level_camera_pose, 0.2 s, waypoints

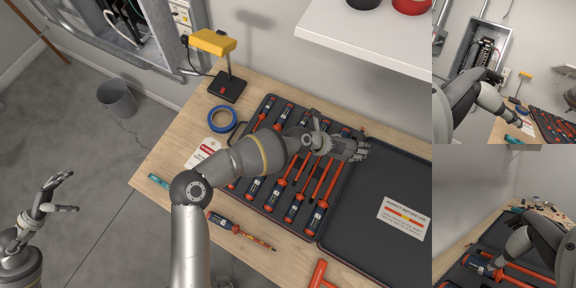R 306 731 293, 49 77 41, 82 -25 -51, 81, tips 12 -10 103, 18 89 104, 4 90 105, -11 90 102, -23 86 87. L -486 649 147, 94 22 26, 15 43 -89, 81, tips 13 10 103, 18 -89 104, 3 -89 105, -11 -90 102, -24 -88 86. Camera 866, -11 92 38, 99 12 0
R576683323549577541582475449081t500500500i500500500m500500500r500500500l500500500 L379662287594522526515543411081t500500500i500500500m500500500r500500500l500500500

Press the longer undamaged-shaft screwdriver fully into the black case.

R583690324551576540582471450081i500501500m500499500r500499500l500501499
